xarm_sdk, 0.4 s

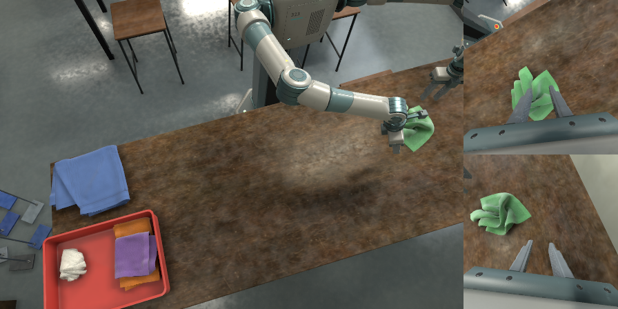R 712 179 143, 18 38 -91, 91 -42 1, 43. L 546 434 133, 0 0 -100, 32 95 0, 44. Base. Camera 1034 -548 1238, -40 8 -91, 28 96 -4
right.set_servo_cartesian([712.4, 179.1, 143.4, 179.6, -25.1, 65.6])
right.set_gripper_position(283)
left.set_servo_cartesian([545.7, 433.6, 132.9, -179.9, 0.0, 161.6])
left.set_gripper_position(295)
base.move(0.0, 0.0, 0.0)

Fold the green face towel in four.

right.set_servo_cartesian([705.0, 251.5, 115.4, 179.9, -28.8, 61.8])
left.set_servo_cartesian([543.0, 441.6, 115.3, -179.8, -0.2, 174.2])
left.set_gripper_position(276)
base.move(0.0, -0.2, 0.0)
